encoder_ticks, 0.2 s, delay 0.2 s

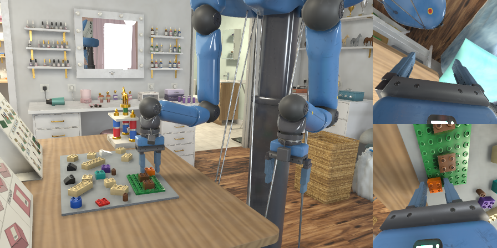R joints 4 -11 116 0 -105 115, 362 -233 36, 0 0 -100, 87 -49 0, 43. L joints 1 -29 137 0 -107 -1, 250 219 78, 0 0 -100, 0 100 0, 94. Torso joints 713. Base. Camera 1091 534 424, -75 -62 -20, -64 77 3
2089,1922,3366,2048,854,3362,43,2062,1717,3602,2048,825,2034,94,713,0,0,2048

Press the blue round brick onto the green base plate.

2090,1938,3414,2048,791,3361,43,2062,1717,3601,2048,826,2034,94,713,0,0,2048
